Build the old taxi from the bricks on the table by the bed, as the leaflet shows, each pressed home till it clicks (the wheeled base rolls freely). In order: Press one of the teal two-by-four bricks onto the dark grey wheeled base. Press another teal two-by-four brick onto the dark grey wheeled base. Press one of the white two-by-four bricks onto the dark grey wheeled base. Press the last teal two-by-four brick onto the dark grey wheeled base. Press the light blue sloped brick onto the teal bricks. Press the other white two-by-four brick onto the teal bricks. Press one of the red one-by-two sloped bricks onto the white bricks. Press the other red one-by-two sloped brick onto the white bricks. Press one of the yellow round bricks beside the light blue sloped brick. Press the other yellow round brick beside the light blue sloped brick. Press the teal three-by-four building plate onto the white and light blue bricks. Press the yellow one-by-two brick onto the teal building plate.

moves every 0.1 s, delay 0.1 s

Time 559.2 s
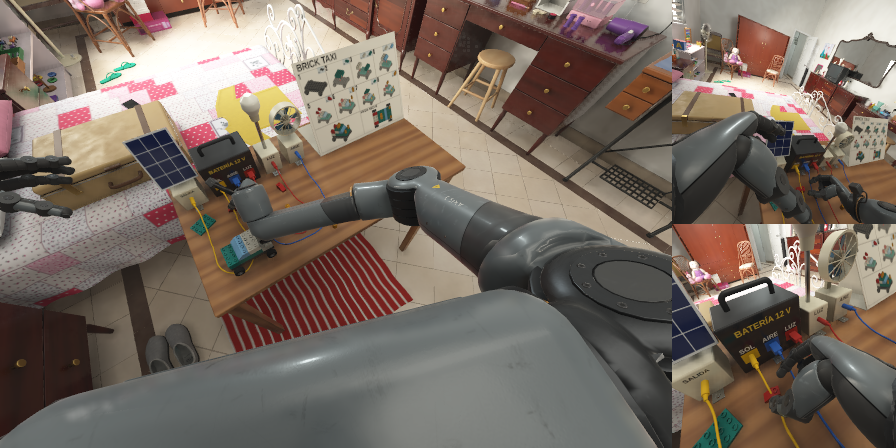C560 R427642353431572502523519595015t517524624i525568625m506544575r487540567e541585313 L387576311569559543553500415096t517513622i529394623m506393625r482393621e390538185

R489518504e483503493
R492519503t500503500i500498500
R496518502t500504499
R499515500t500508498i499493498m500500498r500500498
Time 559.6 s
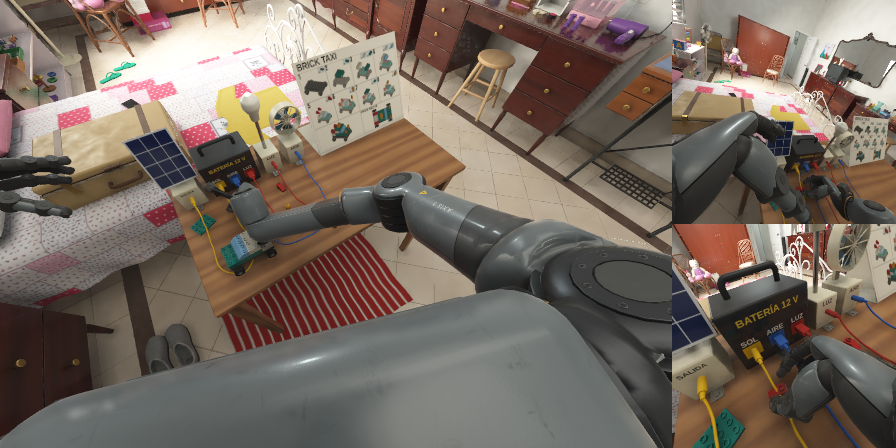C560 R423649354431572502523519595014t517525624i525568625m506544575r487540567e536586311 L387576311569559543553500415096t517513622i529394623m506393625r482393621e390538185

R500508500t500501500i500499500m500500501r500500501
R500503500500499500500t500504499i500496499m500500499r500500499
Rt500507498i499493498m500500497r500500497
R501500500t500499500i500501500m500500501r500500501
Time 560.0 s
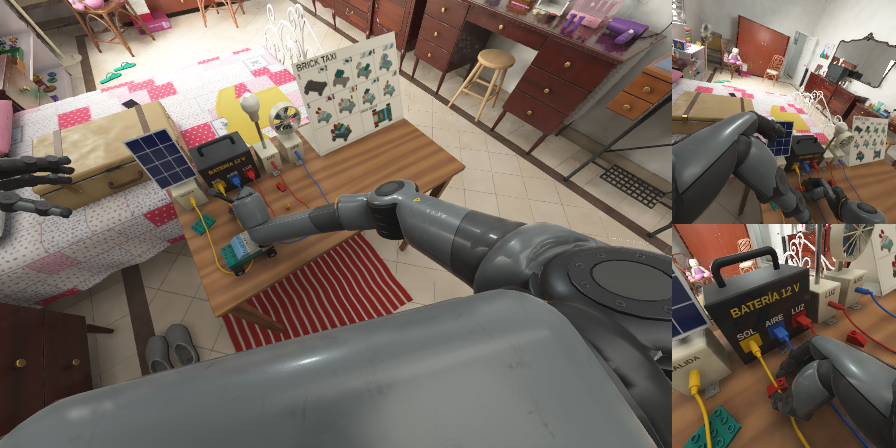C560 R423653354431572502522519596006t517531623i525563624m506544574r487540566e534588309 L387576311569559543553500415096t517513622i529394623m506393625r482393621e390538185

Rt500501500i500499500m500499500r500500501
Rt501506499i500494499m500500497r500501498
Rt501509498i499491497m500500497r500500497
Rt501509498i499491497m500500497r500500497
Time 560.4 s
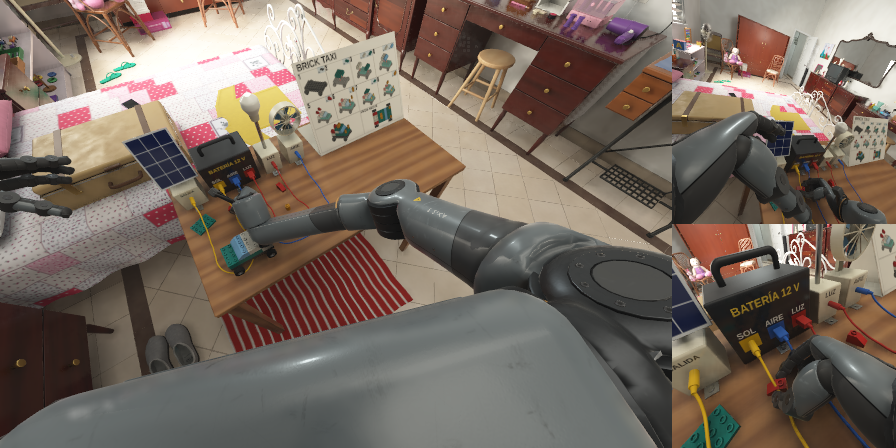C560 R423653354431572502522519596003t517533622i525560624m506544572r487541564e534588309 L387576311569559543553500415096t517513622i529394623m506393625r482393621e390538185

Rt501509498m500500497r500500497
hold
Rm500500497r500500497
Rt501509497i499491497m500500497r500500497
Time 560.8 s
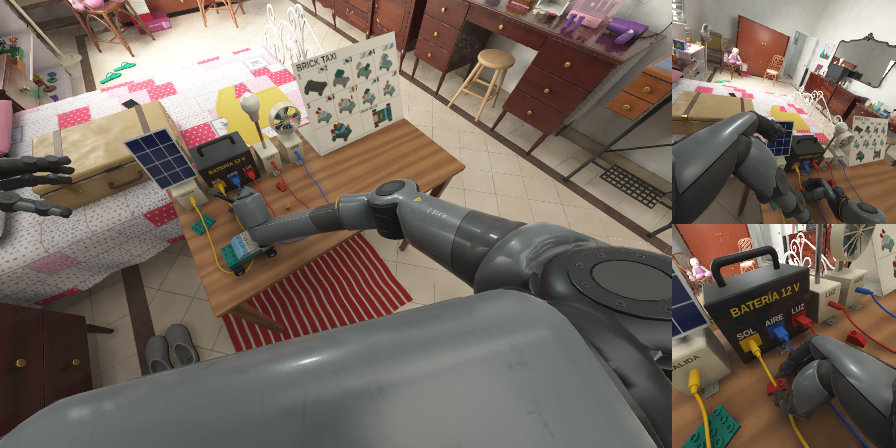C560 R423653354431572502522519596002t516533622i525560623m506544568r487541561e534588309 L387576311569559543553500415096t517513622i529394623m506393625r482393621e390538185

R502500501
R509499502500496500500m500500497r500501498
R517499503500491500500
R518499501500486500500e527491515
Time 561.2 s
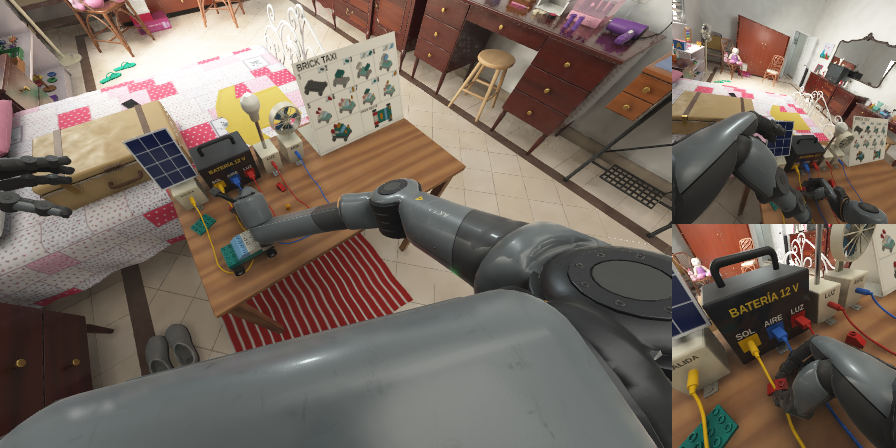C560 R426653355431572499518519596002t516534622i525560623m506544565r487541558e540587311 L387576312569559543553500415096t517513622i529394623m506393625r482393621e390538185

R514499496500483500500t502509498m500501499r500501499e523488514
R510499493499482500500
R508500493499483500500
R506501494500487500500
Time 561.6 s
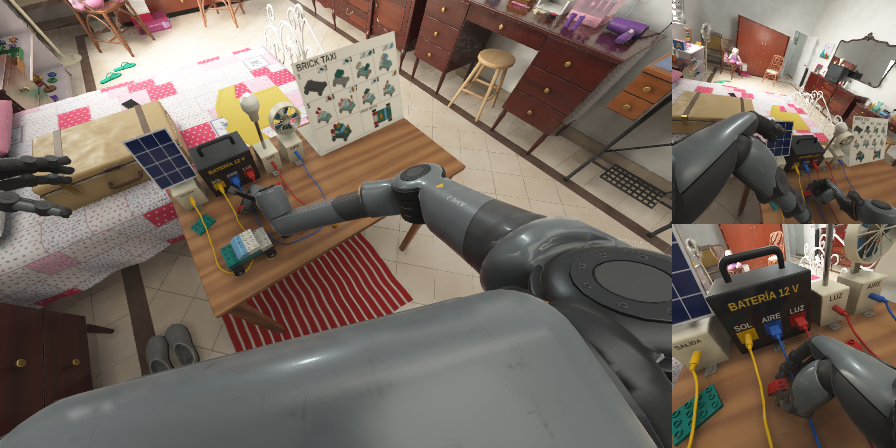C560 R431653352433572482494519598002t516534623i525560623m506545563r486542557e548583316 L387576311569559543553500415096t517513622i529394623m506393625r482393621e390538185

R505502496500490500500
hold
hold
hold
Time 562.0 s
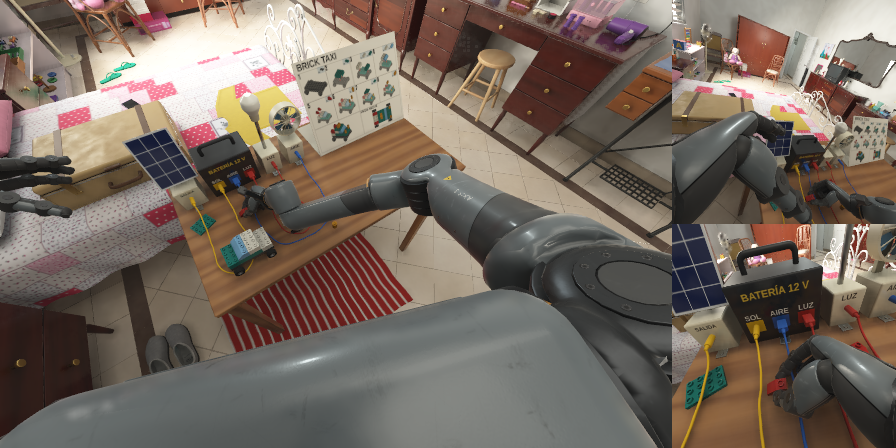C560 R433653351436572474482519597002t516534623i525560623m506545563r486542557e549581317 L387576311569559543553500415096t517513622i529394623m506393625r482393621e390538185

hold
Rt501507498i499493498
Rt501502499i500498499
Rt500499500i500501500
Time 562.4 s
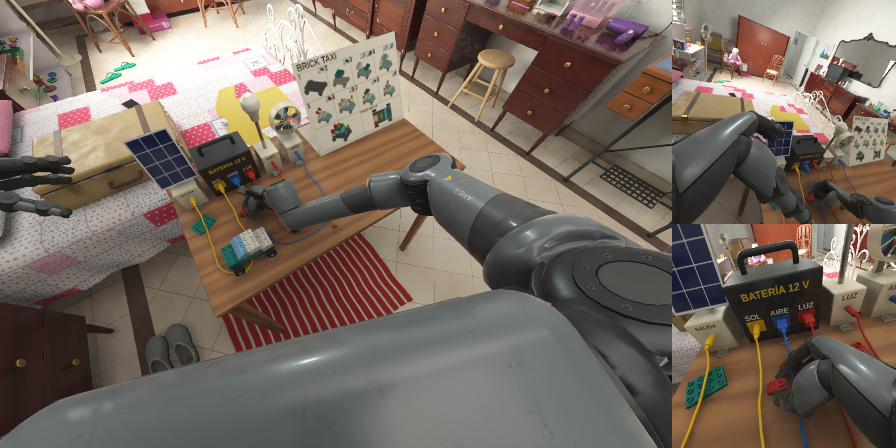C560 R433653351436572474482519597002t516534623i525560624m506545563r486542557e549581317 L387576311569559543553500415096t517513622i529394623m506393625r482393621e390538185

Rt500499500i500501500
Rt500498500i500501500
Rt500497500i500502500
Rt500496500i500503500
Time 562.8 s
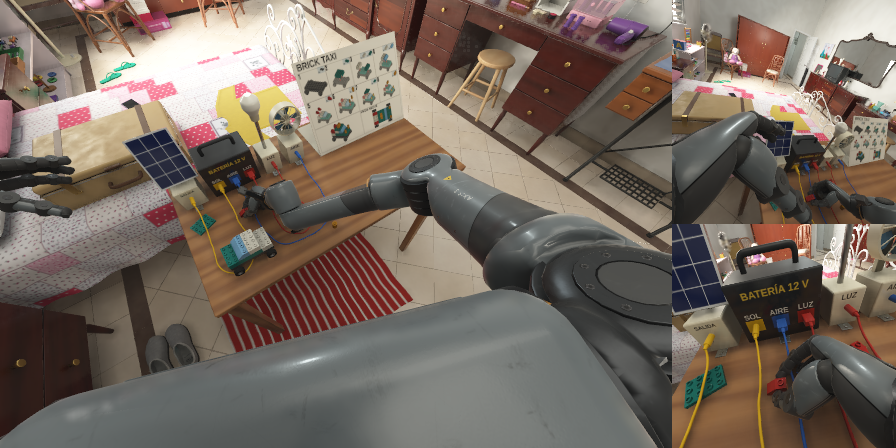C560 R433653351436572474482519597005t516531623i525562624m506545563r486542557e549581317 L387576311569559543553500415096t517513622i529394623m506393625r482393621e390538185

Rt500496500i500503500m500500502r500499502
Rt500496501i500503501m500499506r500499505
Ri500503501m500500506r500499505
R500498500t500498501m500500506r500499506
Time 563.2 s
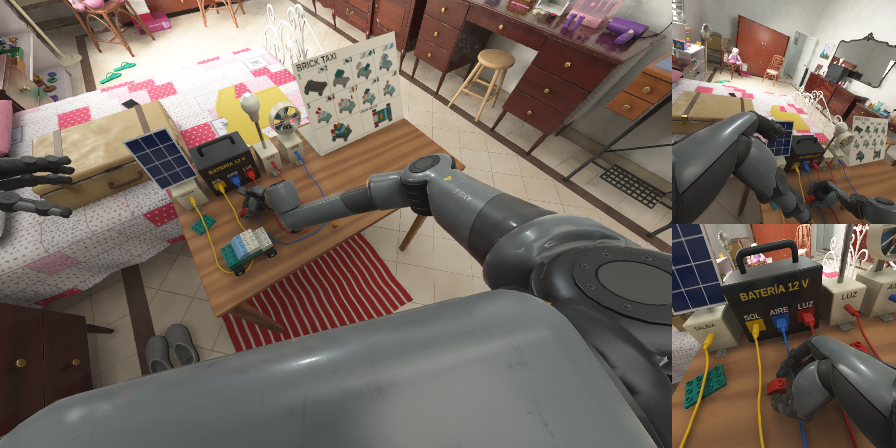C560 R433653351436572474482519597012t516527623i525566624m506544567r487541560e549581317 L387576311569559543553500415096t517513622i529394623m506393625r482393621e390538185

R500487500m500500505r500499505
R500476501t501499500i500501500e505483509
R500473500m500500503r500500502e505480510
R500477500i500501500e505483508
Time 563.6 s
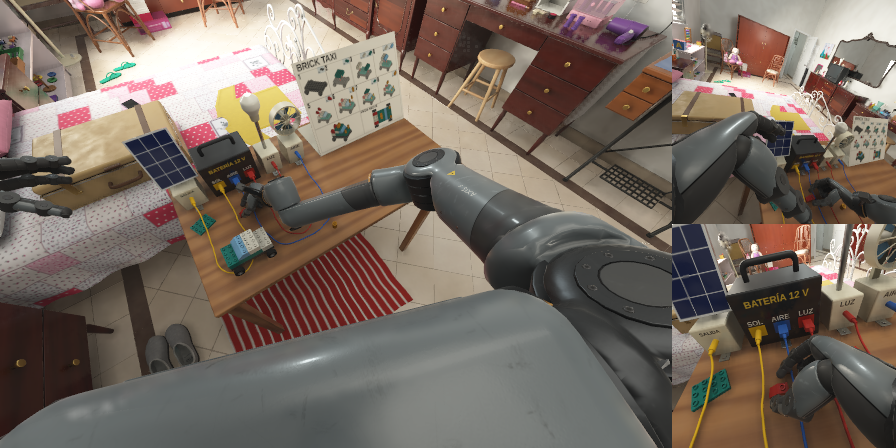C560 R433648351436572474482519597014t516525624i525567625m506544573r487540565e550578319 L387576311569559543553500415096t517513622i529394623m506393625r482393621e390538185

R500486500e503490505
Re501496502
hold
hold
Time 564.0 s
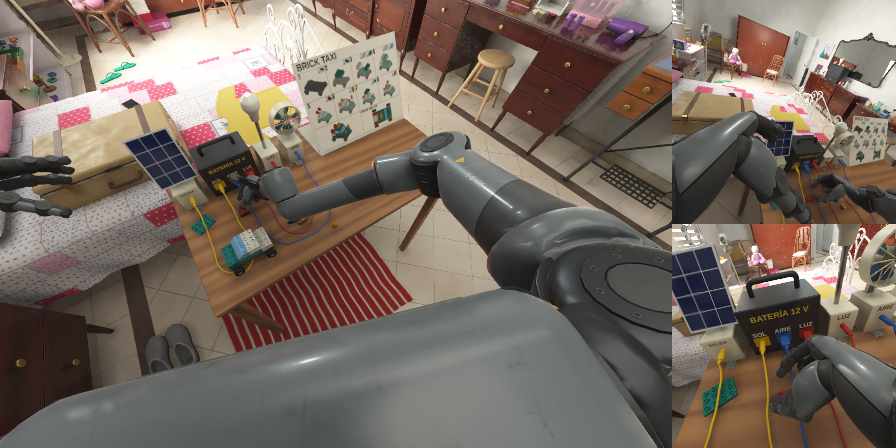C560 R433641351436572474482519597015t517525624i525568625m506544575r487540566e552573321 L387576311569559543553500415096t517513622i529394623m506393625r482393621e390538185

hold
Rt500496501i500506502m500500505
Rt500485502i502517503m500505523
Rt500472500i503530500m500529543
Rt500469498i503529497m500554542
Rt500477496i502520496m500551524
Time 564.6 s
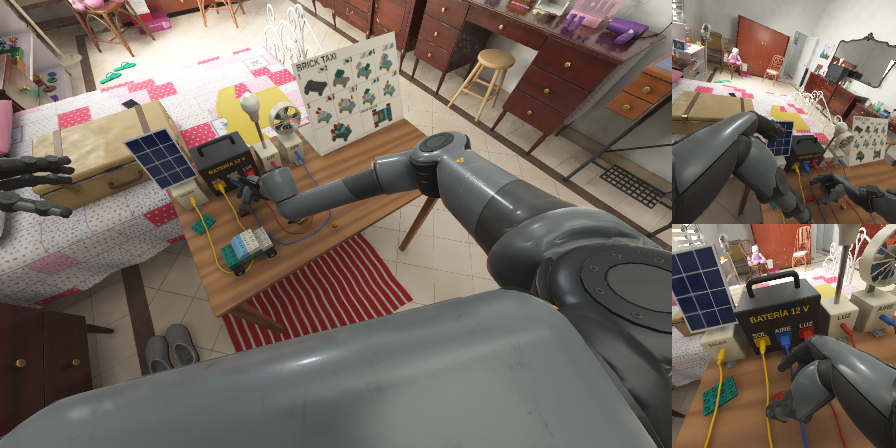C560 R433642351436572474482519597055t517505625i528592627m506559611r487540566e552573321 L387576311569559543553500415096t517513622i529394623m506393625r482393621e390538185

Rm500536505
Rt500495499m500516500
hold
Rm500502500
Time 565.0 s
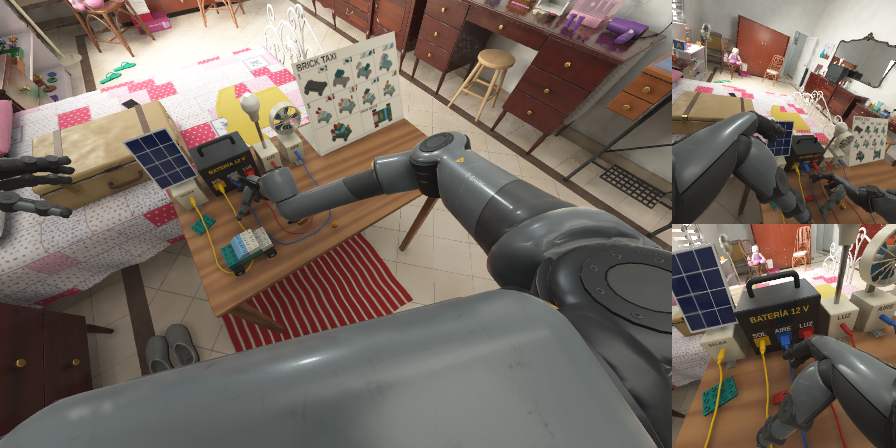C560 R433642351436572474482519597096t517488622i529606624m506605625r487540566e552573322 L387576311569559543553500415096t517513622i529394623m506393625r482393621e390538185

hold
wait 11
R503492501506496499500t500511502i500496501m500495500
R506485503511492497500t500517502i499490501m500490500
R506485504512490489500t500516501i499489501m500488500
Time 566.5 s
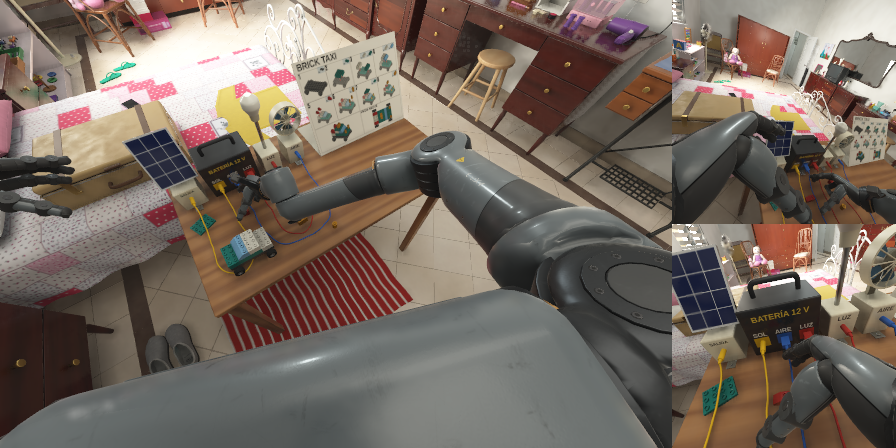C560 R434639351438574476479513597094t517493623i529603624m506604625r487540566e554571322 L387576311569559543553500415096t517513622i529394623m506393625r482393621e390538185

R502489503512489482500t500511500i499488500m500488500e479455511
R500492502512490477500t500511500i499489500m500488500e469450507
R500494501512491476500t500513500i499489500m500488500e465454501
R500494500512491476500t500516500i499489500m500488500 Le500503499
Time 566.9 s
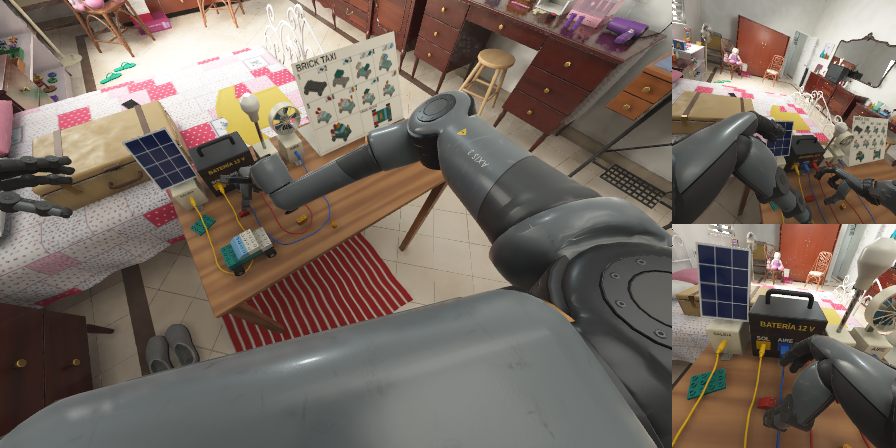C560 R435636352463592484466503594061t517510624i527587625m506588625r487540566e542552325 L387576311569559543553500415096t517513622i529394623m506393625r482393621e390538185

R500495501512492476500i499489500m500488500
R500499500512493476500t500507500i499488500m500488500
R499502500511493479500t500502500i500495500m500495500
R498510499507495485500t500501500i499494500m500495500
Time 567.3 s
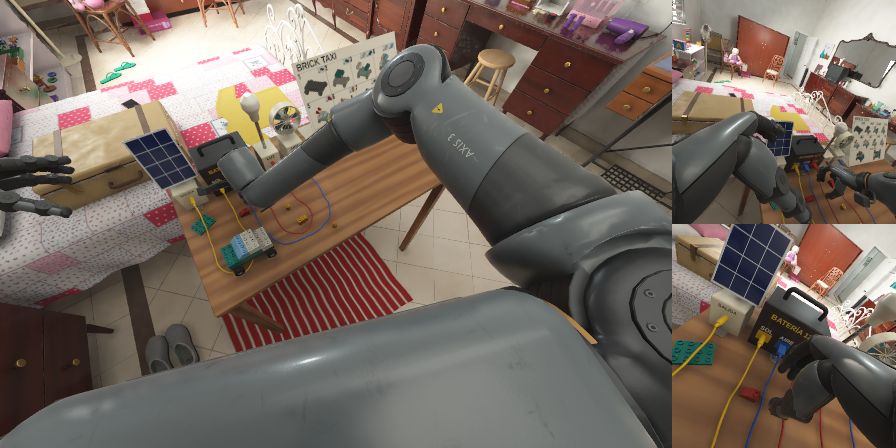C560 R436635353494600498457500590035t517523624i526575625m506575625r487540566e530544322 L387576312569559543553500415096t517513622i529394623m506393625r482393621e390538185

R499515499504497492500t500503499i500498499m500498499e483507492
R500512499502499497500t500501500i500497500m500498500
Rt500503499i500498499m500498499
R501500500t500507498i500496499m500496499r500500498
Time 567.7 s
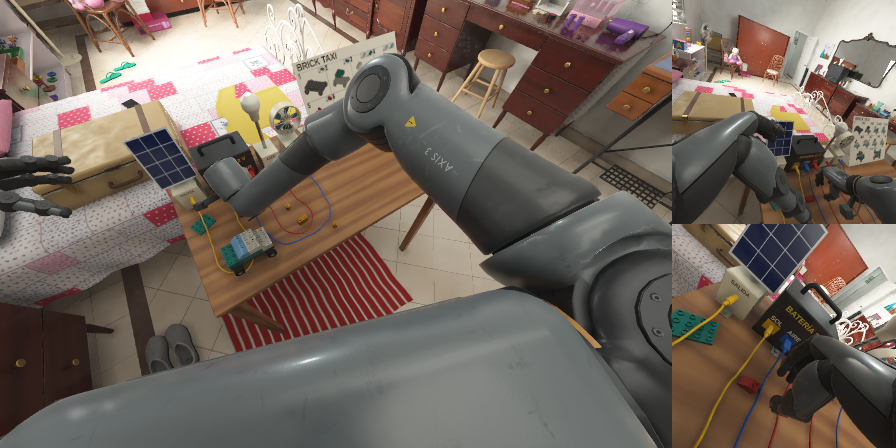C560 R436640353509599506452500588028t517525624i526570625m506570624r487540566e522545318 L387576311569559543553500415096t517513622i529394623m506393625r482393621e390538185

Rt500499500i500500501m500499500r500500501
Ri500501501r500500501
hold
hold
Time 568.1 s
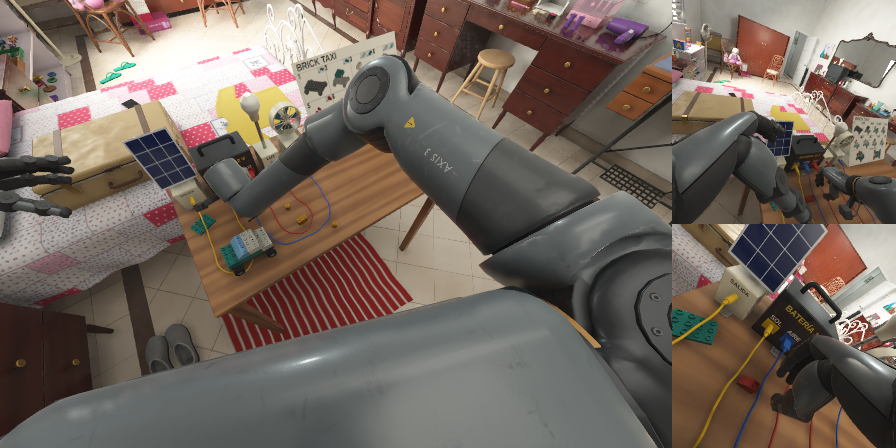C560 R436640353509599506452499588027t517525623i525569625m506569624r487540567e522545319 L387576311569559543553500415096t517513622i529394623m506393625r482393621e390538185

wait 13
R500500500
hold
hold
R493506496500499500500
R486512492
R485517491500499500500
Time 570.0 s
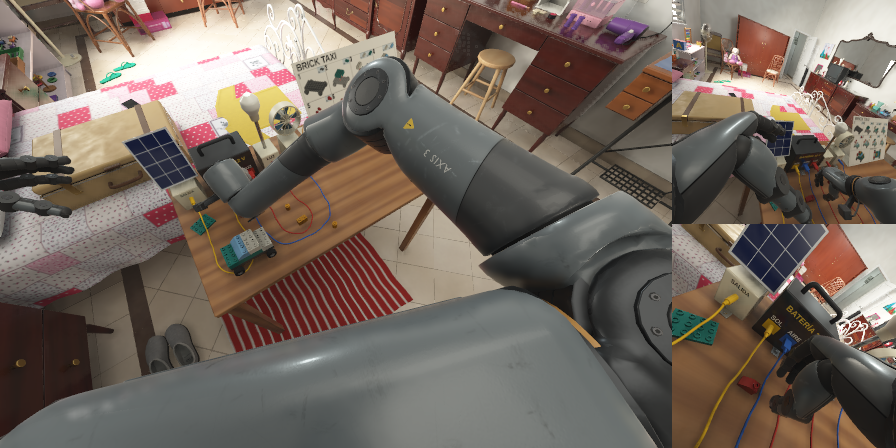C560 R434642352509599505451500587027t517525623i526569625m506569624r487540567e520548317 L387576311569559543553500415096t517513622i529394623m506393625r482393621e390538185

R488519493500499500500t500502500i500498500m500498500
R493519496t500507499i500496499m500497499r500500499
R498516498t500502500i500498500m500499500r500499500e494512494
R500509500t500507498i500496499m500497499r500500499e495504496
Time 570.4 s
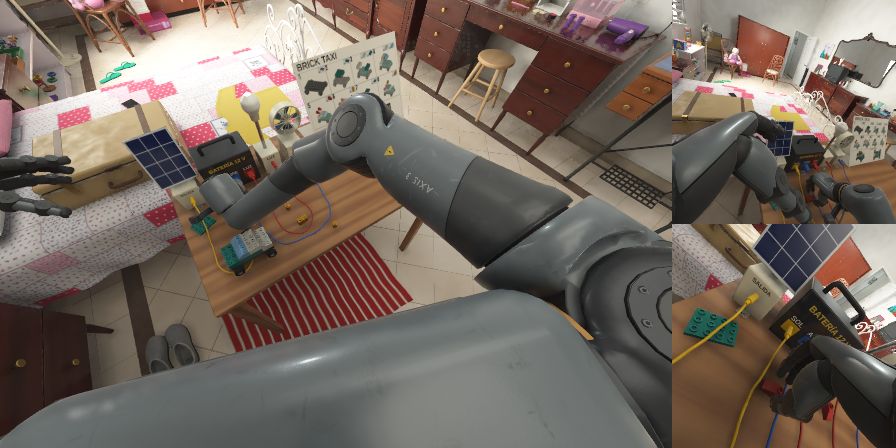C560 R430650349509599505451500587021t517528623i525566624m506567624r487540566e516555313 L387576311569559543553500415096t517513622i529394623m506393625r482393621e390538185

R501503500t501515496i499492498m500493498r500500497e499501499
Rt500498501i500501500m500500501r500500501
Ri500503501
R500500500t501507498i500496499m500497499r500500501
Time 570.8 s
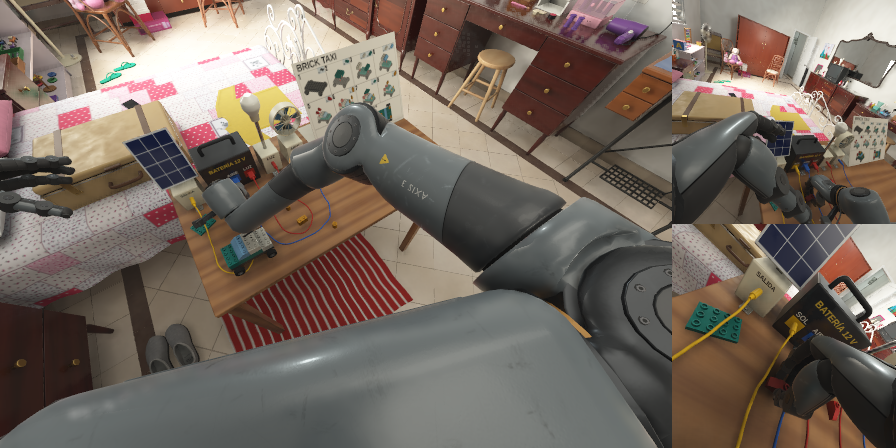C560 R430652349509599505451500587013t517534622i525563624m506564623r487540565e516556313 L387576312569559543553500415096t517513622i529394623m506393625r482393621e390538185

Rt503525491i499486496m500487495r500500497
Rt504535484i498481493m500482492
Rt504530485m500485493r500500497
Rt504530485i499482493m500485493r500500497
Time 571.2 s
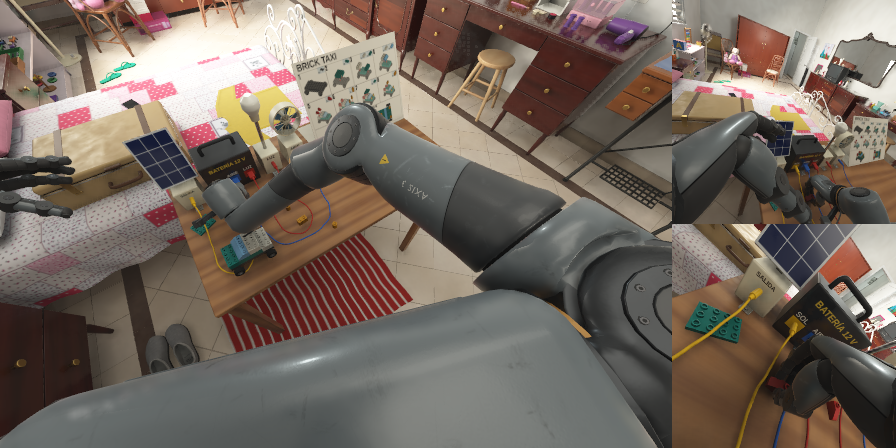C560 R430652349509599505451500587009t517536622i525562624m506562623r487540564e516556313 L387576311569559543553500415096t517513622i529394623m506393625r482393621e390538185

Rr500500497
Rr500500497
Rm500484493r500500497
R500497500
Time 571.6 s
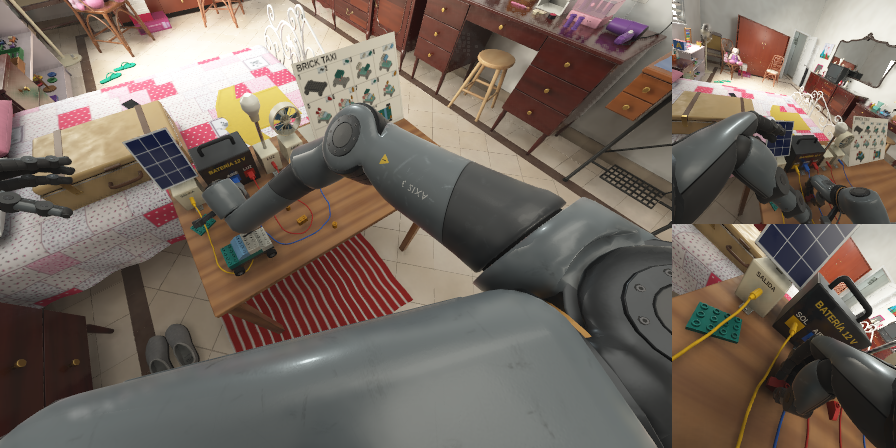C560 R430652349509599505451500587009t517536622i525562624m506562623r487540560e516556313 L387576311569559543553500415096t517513622i529394623m506393625r482393621e390538185

R501485500r500501498
R502471498501500497500
R508464490506501489500
R516465479511501481500r500501499e485466492 Le500500501
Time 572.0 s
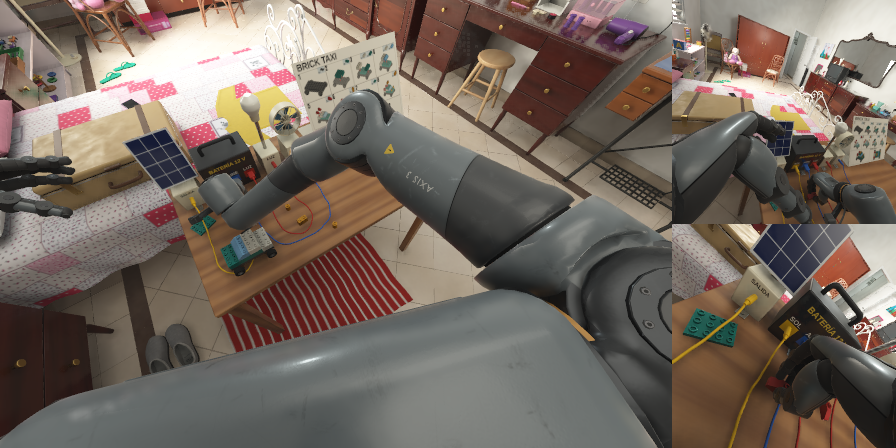C560 R431643348513599507451500587009t517536622i525562624m506562624r487541558e516548314 L387576311569559543553500415096t517513622i529394623m506393625r482393621e390538185

R522468471514498478500e482466488
R526472468513496480500e490466490
R531478464504494495500
R536484462495494510500
